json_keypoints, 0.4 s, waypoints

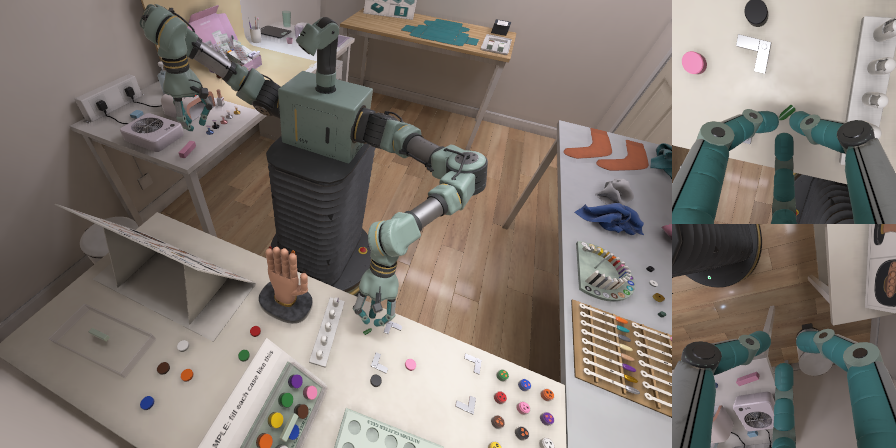R 375 -251 322, 0 0 -100, 74 -67 0, 28, tips 0 -22 147, 19 11 147, -19 11 146. L 583 410 75, 30 9 -95, 66 -74 14, 12, tips 0 14 146, 12 -7 146, -12 -7 146. Base. Camera 999 452 844, -63 -25 -73, -41 91 6
{"right": {"points": [375.3, -251.1, 441.8, 357.3, -234.6, 322.0, 392.6, -266.6, 321.7], "thumb": [0.0, -22.2, 146.9], "index": [18.7, 10.7, 146.7], "middle": [-18.8, 11.0, 146.3]}, "left": {"points": [547.5, 399.8, 189.0, 594.2, 398.2, 77.3, 572.7, 422.1, 72.7], "thumb": [0.0, 14.4, 146.3], "index": [12.2, -7.2, 146.5], "middle": [-12.3, -6.9, 146.5]}, "base": [0.0, 0.0, 0.000]}

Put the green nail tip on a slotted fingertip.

{"right": {"points": [375.2, -251.2, 441.9, 357.1, -234.6, 322.0, 392.7, -266.8, 321.8], "index": [19.0, 10.7, 146.8], "middle": [-19.1, 11.1, 146.5]}, "left": {"points": [593.1, 405.5, 193.4, 605.7, 395.6, 73.4, 580.1, 415.7, 73.4], "thumb": [0.0, 14.5, 146.3], "index": [12.7, -6.5, 146.5], "middle": [-12.1, -6.9, 146.5]}, "base": [0.0, -0.1, 0.000]}
